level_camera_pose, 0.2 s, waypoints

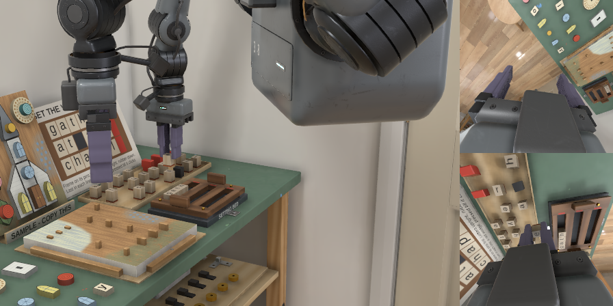R -134 494 1550, 0 100 1, 90 1 -44, 19. L -180 319 956, 0 100 0, -19 0 98, 94. Base. Camera 587, 0 31 95, 100 0 0
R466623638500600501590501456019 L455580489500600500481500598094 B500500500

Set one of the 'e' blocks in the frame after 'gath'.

R474624629500600500589500454000
